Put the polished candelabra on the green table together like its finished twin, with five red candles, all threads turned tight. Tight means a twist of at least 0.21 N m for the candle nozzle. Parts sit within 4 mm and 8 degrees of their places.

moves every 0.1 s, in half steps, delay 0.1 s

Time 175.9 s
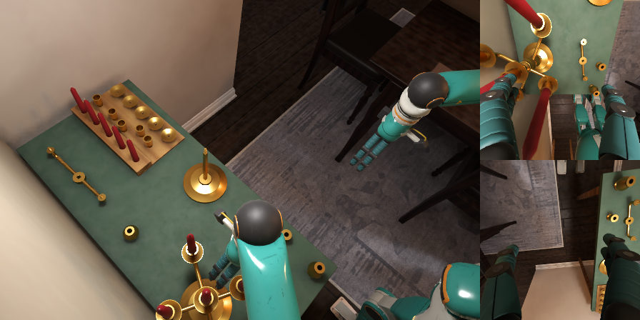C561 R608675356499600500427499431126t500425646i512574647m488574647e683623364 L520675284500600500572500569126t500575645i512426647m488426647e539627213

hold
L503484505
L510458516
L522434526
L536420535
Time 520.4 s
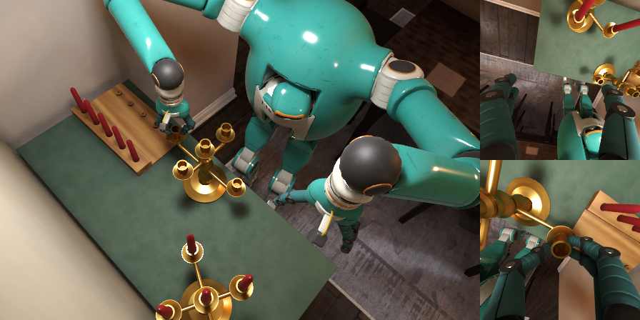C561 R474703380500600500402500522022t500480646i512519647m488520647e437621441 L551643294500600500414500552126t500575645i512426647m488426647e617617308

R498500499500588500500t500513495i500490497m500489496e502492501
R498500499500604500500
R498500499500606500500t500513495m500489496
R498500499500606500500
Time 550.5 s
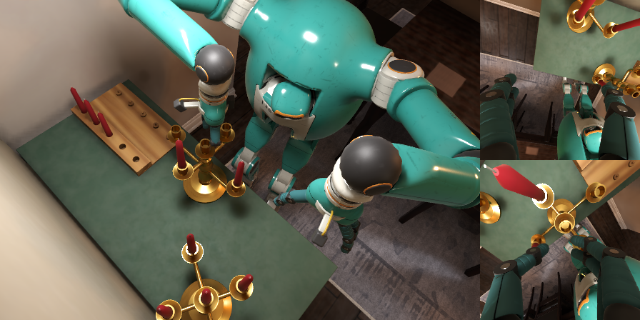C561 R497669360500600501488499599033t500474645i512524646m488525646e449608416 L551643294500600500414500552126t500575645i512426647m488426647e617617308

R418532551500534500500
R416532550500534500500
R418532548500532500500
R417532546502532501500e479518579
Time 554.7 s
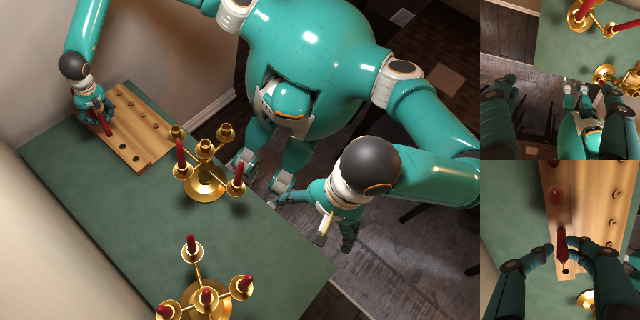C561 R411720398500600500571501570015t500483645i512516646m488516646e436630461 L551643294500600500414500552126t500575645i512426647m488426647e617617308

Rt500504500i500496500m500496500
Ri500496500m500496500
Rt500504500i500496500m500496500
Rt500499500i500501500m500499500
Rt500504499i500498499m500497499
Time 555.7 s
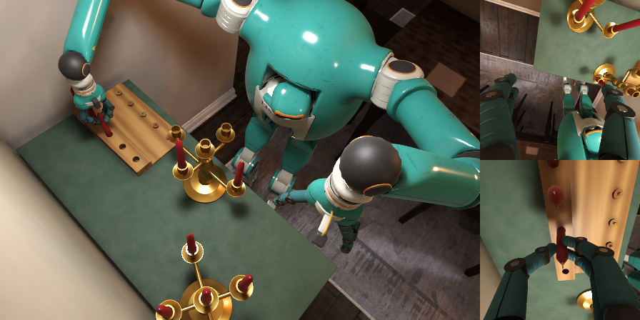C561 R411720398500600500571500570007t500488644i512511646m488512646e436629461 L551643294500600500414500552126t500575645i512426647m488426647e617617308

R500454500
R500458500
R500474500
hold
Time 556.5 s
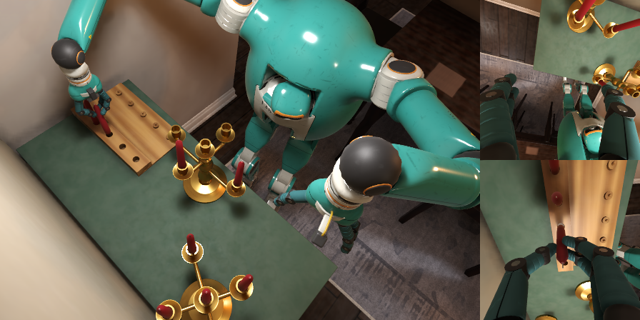C561 R413709397500600500570500571006t500488645i512511646m488512646e438627464 L551643294500600500414500552126t500575645i512426647m488426647e617617308

R560454478502488501500
R573448472501484498500
R578444469501480498500
R579442467501476498500e503480484
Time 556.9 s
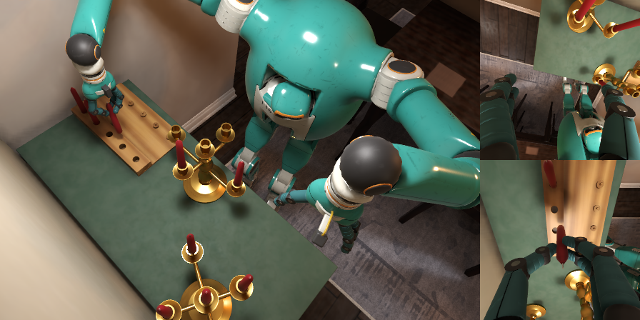C561 R428698391499600500561500579006t500488645i512511646m488512646e438624464 L551643294500600500414500552126t500575645i512426647m488426647e617617308

R578442466501474498500e501480477
R575442464500472500500e500480472
R575442464500470500500
R573440462500468497500
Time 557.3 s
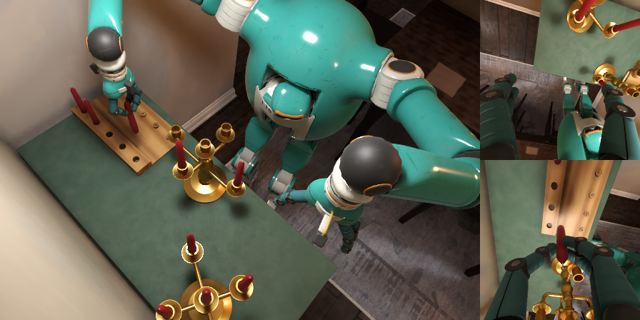C561 R445685384498600500543500590006t500488645i512511646m488512646e439619458 L551643294500600500414500552126t500575645i512426647m488426647e617617308

R573442462501466498500
R573442462501466498500
R573442462501466498500
R572442461500466500500e512470442
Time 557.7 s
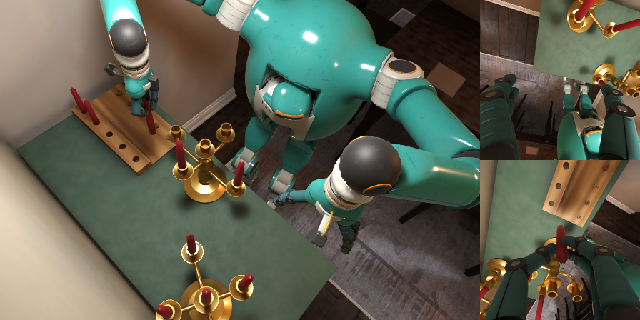C561 R461672376499600501518499598006t500488645i512511646m488512646e439615447 L551643294500600500414500552126t500575645i512426647m488426647e617617308

R573442459500466500500e516466440
R575444461501466498500e520468436
R577446461501466498500e524466437
R579450462500468500500
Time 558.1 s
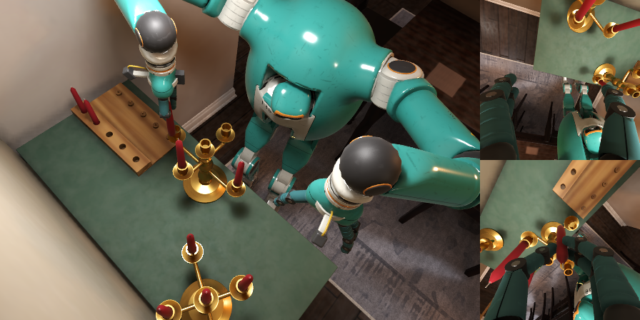C561 R478660367499600501492499600006t500488645i512511646m488512646e444607433 L551643294500600500414500552126t500575645i512426647m488426647e617617308

R583458463500472500500
R581468466500478500500
R565484476500486500500
R546500486500492500500
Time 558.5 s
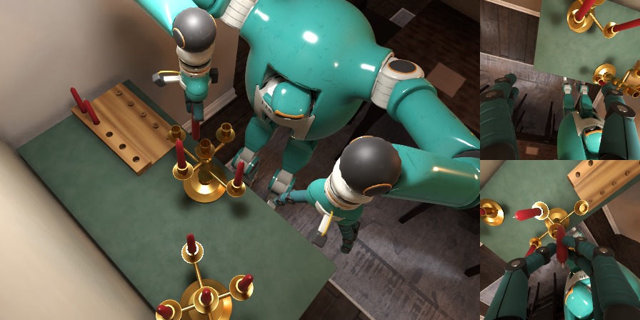C561 R495653360498600501476498597006t500488645i512511646m488512646e451602419 L551643294500600500414500552126t500575645i512426647m488426647e617617308

R524504494
R507502498
hold
hold
hold
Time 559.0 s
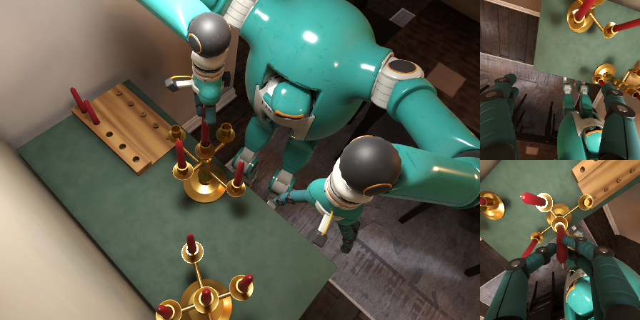C561 R498653359498600501474499597006t500488645i512511646m488512646e452602417 L551643294500600500414500552126t500575645i512426647m488426647e617617308

R500506500498500499500
R501510498
R500510497
R498512499
R500512500
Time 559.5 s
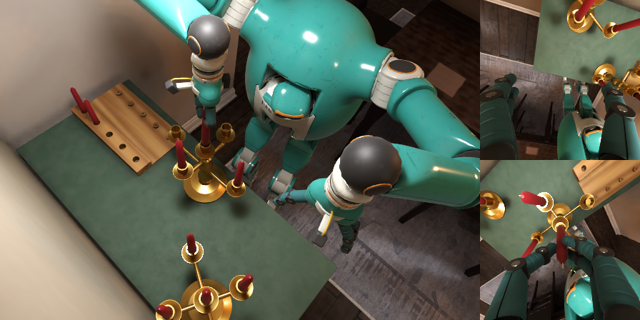C561 R498655359499600500474499597006t500488645i512511646m488512646e451603417 L551643294500600500414500552126t500575645i512426647m488426647e617617308

R500510500
R500510500
R502512501
R502512501
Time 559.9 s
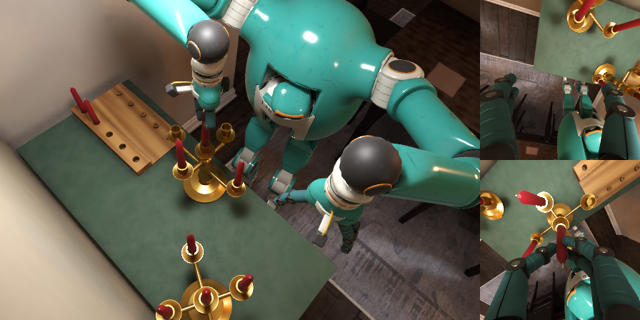C561 R498658359499600500474499597006t500488645i512511646m488512646e451604417 L551643294500600500414500552126t500575645i512426647m488426647e617617308

R500510500
R498510499e499498502
R500512500e500498503
R500512500
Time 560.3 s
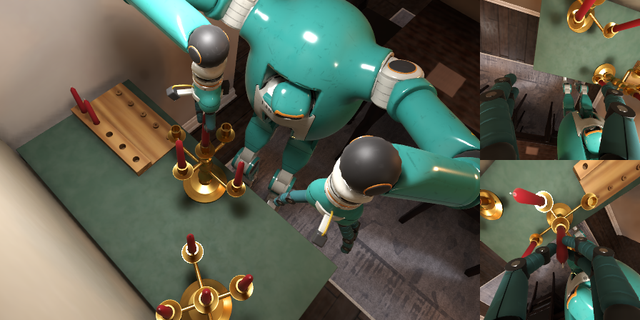C561 R498661359499600500474499597006t500488645i512511646m488512646e450604417 L551644294500600500414500552126t500575645i512426647m488426647e617617308

R500510500
R500512500
R500510500
hold
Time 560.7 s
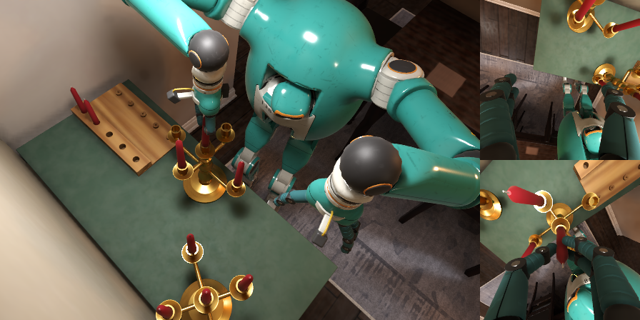C561 R498663359499600500474500597006t500488645i512511646m488512646e450605416 L551643294500600500414500552126t500575645i512426647m488426647e617617308

hold
R500500500
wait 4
Rt500504498i500496499m500496499
Rt500501500i500499500m500499500
Rt500499500i500502500m500501500
Rt500497500i500503500m500503500
Rt500496500i500504500m500504500
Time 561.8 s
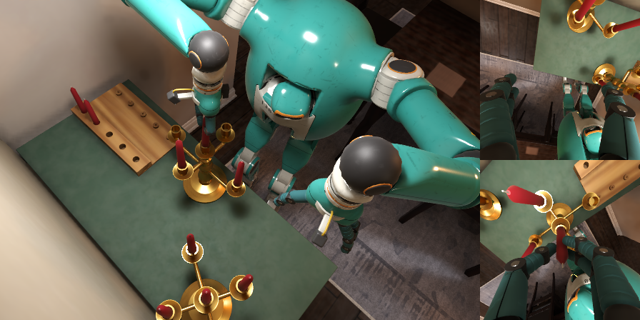C561 R498663359499600500474499597009t500486645i512513646m488513646e450605416 L551643294500600500414500552126t500575645i512426647m488426647e617617308

Rt500491500i500509500m500509500
Rt500490500i500511500m500510500
Rt500492500m500508500
hold
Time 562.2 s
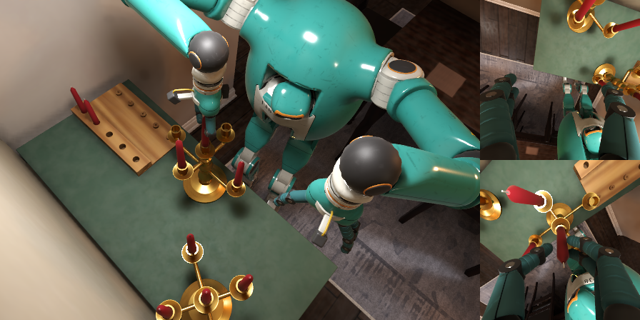C561 R498663359499600500474499597028t500477645i512522646m488522646e450605416 L551643294500600500414500552126t500575645i512426647m488426647e617617308

hold
R500488500
R500466500
R500452500
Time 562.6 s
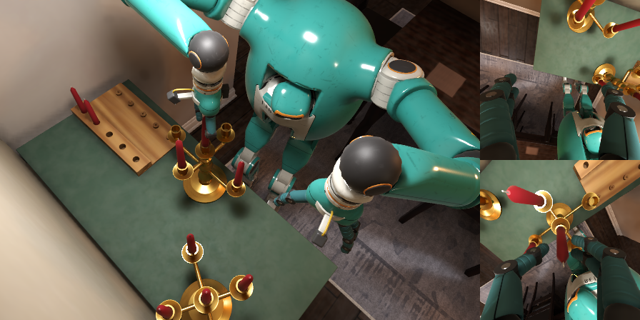C561 R498661359499600500474499597033t500474645i512525646m488525646e451604417 L551643294500600500414500552126t500575645i512426647m488426647e617617308

R500450500500502500500
R498460499500510500500
R497474500500520500500
R493486502500528500500
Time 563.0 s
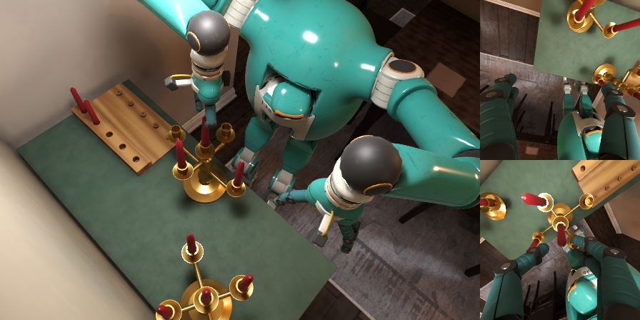C561 R498651359499600500479500598034t500474645i512525646m488525646e452601418 L551643294500600500414500552126t500575645i512426647m488426647e617617308

R487490503500534500500
R483494504500536500500
R481498505500536500500e499492517
R476502506500536500500
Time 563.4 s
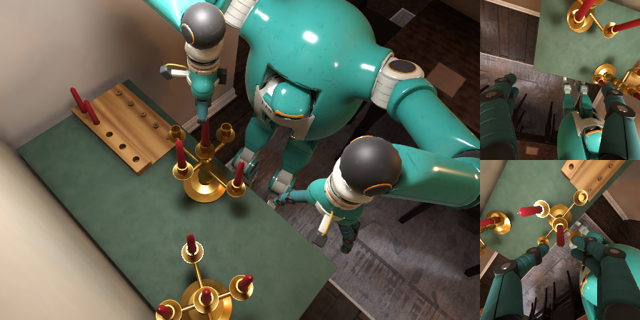C561 R495649360499600500505500600034t500474645i512525646m488525646e452600421 L551643294500600500414500552126t500575645i512426647m488426647e617617308

R472506508500538500500
R467510511500538500500
R466514513500536500500
R464516515500536500500
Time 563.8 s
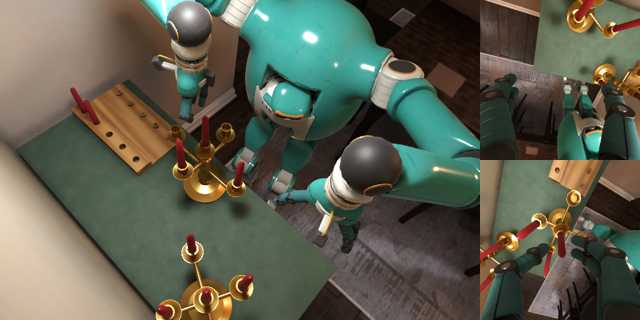C561 R488651362500600501533500594034t500474645i512525646m488525646e449601426 L551643294500600500414500552126t500575645i512426647m488426647e617617308

R462520515500536500500
R460522516500538500500
R459522518500538500500
R456524521500536500500
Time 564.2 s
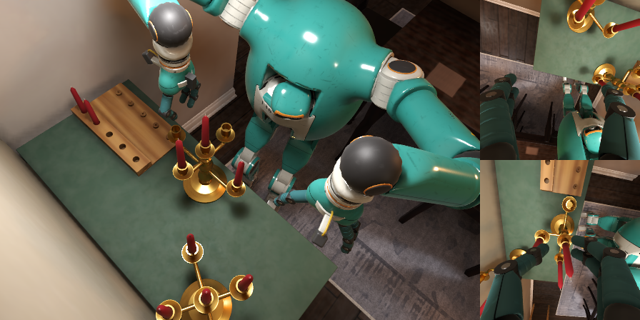C561 R480655365500600500558500581034t500474645i512525646m488525646e446603433 L551643294500600500414500552126t500575645i512426647m488426647e617617308

R454526521500536500500e488510539
R454528521500536500500
R455528522500536500500
R454532524502538501500
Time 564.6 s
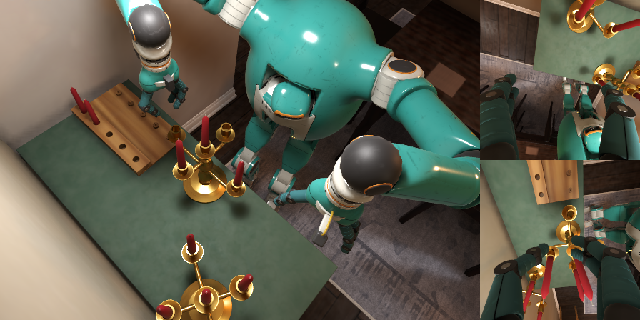C561 R470661370501600500578499562034t500474645i512525646m488525646e443606441 L551643294500600500414500552126t500575645i512426647m488426647e617617308

R451530524502538501500
R451530524500536500500
R451532527500536500500
R450532529499536502500
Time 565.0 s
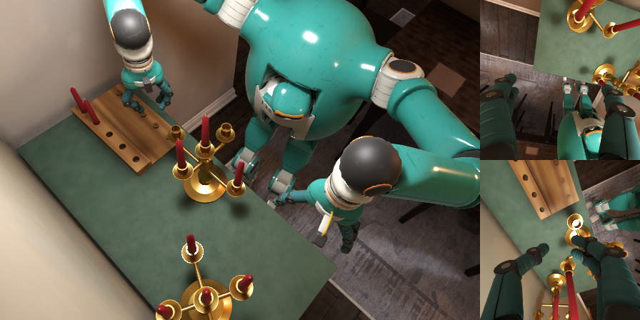C561 R459668375501600501593499538034t500474645i512525646m488525646e441611449 L551643294500600500414500552126t500575645i512426647m488426647e617617308

R450532529499536502500
R450532529500536500500
R448532527500538500500
R447532529502538501500
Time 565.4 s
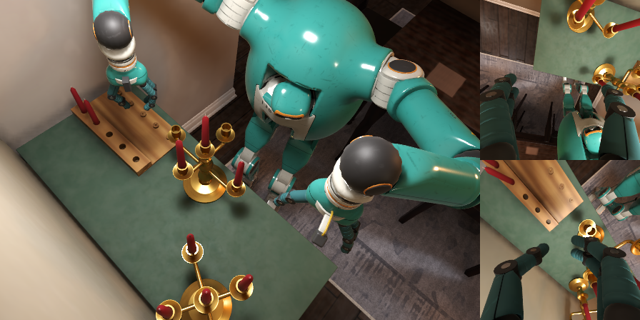C561 R448675381501600500599499511034t500474645i512525646m488525646e440615457 L551643294500600500414500552126t500575645i512426647m488426647e617617308

R449534530502536501500
R449532530500536500500
R449532530500538500500
R449532530499536502500
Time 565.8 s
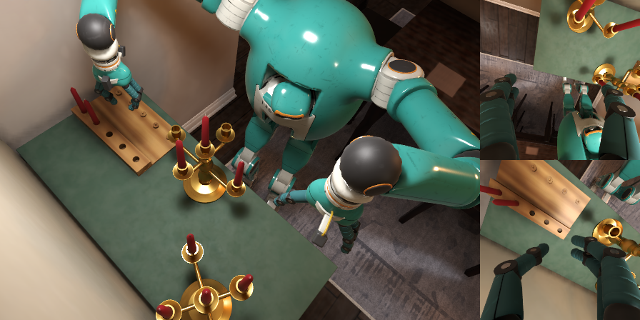C561 R436682388501600500598499482034t500474645i512525646m488525646e440618463 L551643294500600500414500552126t500575645i512426647m488426647e617617308

R449532530499536502500
R450532531500536500500
R449530530500538500500
R449530530502538501500
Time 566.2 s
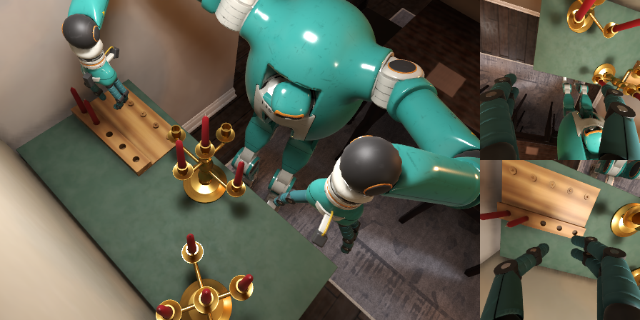C561 R425689395501600499590499456034t500474645i512525646m488525646e440621468 L551643294500600500414500552126t500575645i512426647m488426647e617617308

R450530531502536501500
R452530530500536500500
R453528528499536502500
R454526527500536503500e502500501
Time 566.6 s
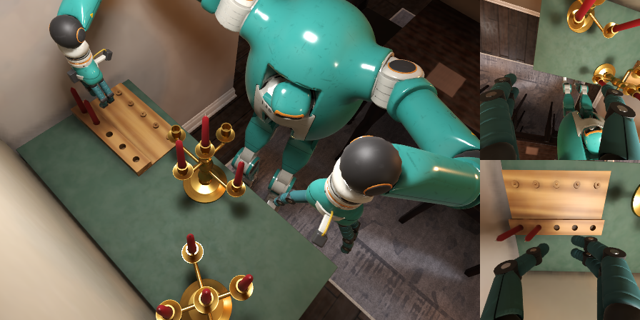C561 R414696401501600500574499432034t500474645i512525646m488525646e440623470 L551643294500600500414500552126t500575645i512426647m488426647e617617308

R454526527502538501500
R458524525500538500500
R461524525500536500500
R472518518500528500500
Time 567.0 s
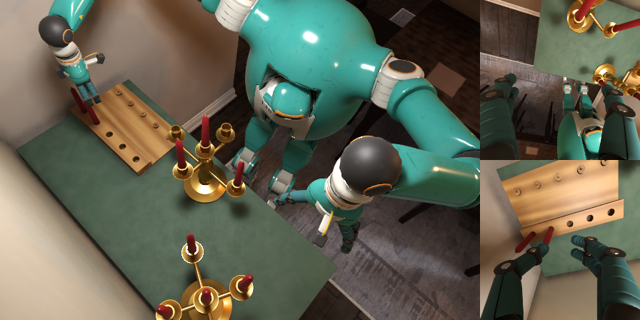C561 R404702407501600500552499414034t500474645i512525646m488525646e440623470 L551643294500600500414500552126t500575645i512426647m488426647e617617308

R486508507
hold
R501500498500500503500
hold
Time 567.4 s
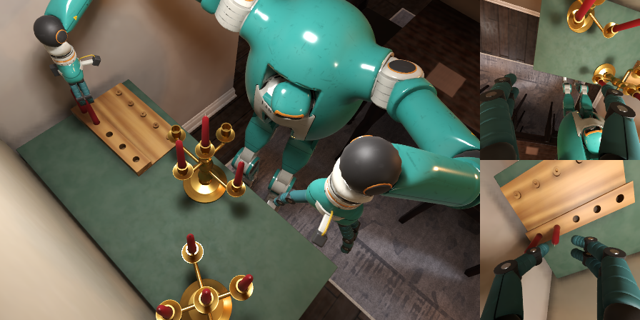C561 R401703409501600499544499410034t500474645i512525646m488525646e440624469 L551643294500600500414500552126t500575645i512426647m488426647e617617308

R500500500500500500500
R495504503500508500500
R485512508500522500500
R484514510500528500500
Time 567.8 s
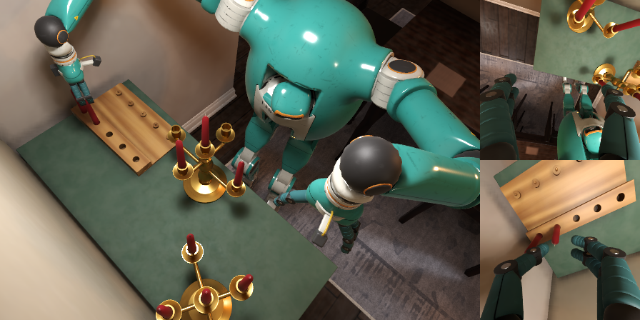C561 R401704409500600500539500408034t500474645i512525646m488525646e440624469 L551643294500600500414500552126t500575645i512426647m488426647e617617308

R491512505500522500500
R496508502500512500500
hold
R500500500500502500500
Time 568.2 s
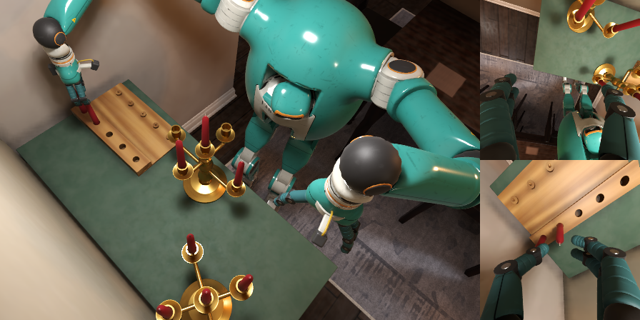C561 R399706410500600499526499403034t500474645i512525646m488525646e440624469 L551643294500600500414500552126t500575645i512426647m488426647e617617308

hold
hold
R499514502
R496532505502500501500
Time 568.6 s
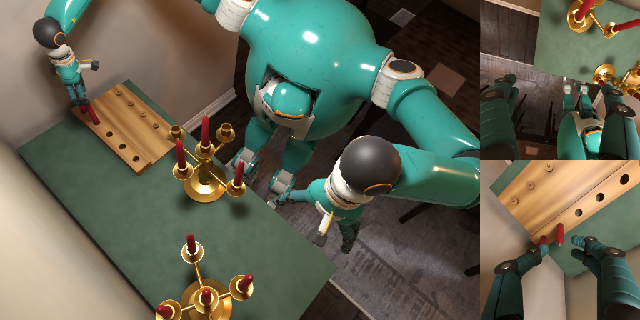C561 R399707410500600499526499403034t500474645i512525646m488525646e439625468 L551643294500600500414500552126t500575645i512426647m488426647e617617308

R496544505
R500546503
R502544501
R500536500
